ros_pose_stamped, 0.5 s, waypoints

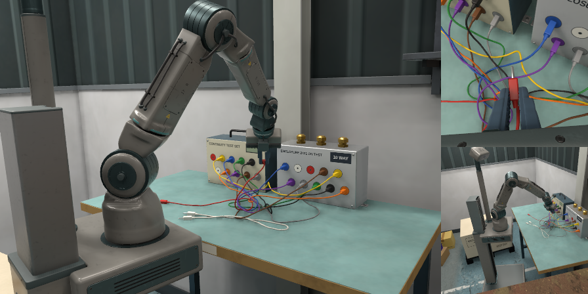R 575 56 173, 37 35 -86, 68 -74 -1, 11. Base. Camera -335 -818 450, 63 76 -18, 77 -64 -4
pose: {position: {x: 0.5752, y: 0.0556, z: 0.1725}, orientation: {x: -0.899, y: -0.348, z: -0.244, w: 0.102}}
gripper: {position: 0.0107}
base: {forward: 0.0000, left: 0.0000, turn_left: 0.000}

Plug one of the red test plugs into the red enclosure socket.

pose: {position: {x: 0.6636, y: -0.0164, z: 0.1649}, orientation: {x: -0.956, y: -0.140, z: -0.256, w: 0.039}}
gripper: {position: 0.0005}
